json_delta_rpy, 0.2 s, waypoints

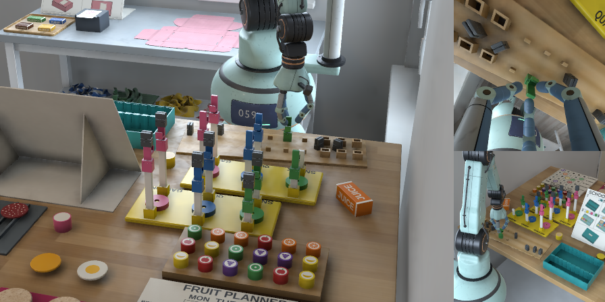R 287 136 77, 0 0 -100, 8 -100 0, 28, tips 0 -22 146, 19 11 146, -19 11 147. Base. Camera 1990 338 862, -87 -19 -46, -22 98 1

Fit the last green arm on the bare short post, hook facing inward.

{"arm": {"position": {"x": 0.1, "y": 0.0, "z": 0.1}, "grip": 0.06, "thumb": {"thumb_x": 0.0, "thumb_y": 11.0, "thumb_z": 0.0}, "index": {"index_x": -10.0, "index_y": -6.0, "index_z": 0.0}, "middle": {"middle_x": 10.0, "middle_y": -5.0, "middle_z": 0.0}}, "base": {"forward": -0.1, "left": 0.1, "turn_left": 0.0}}
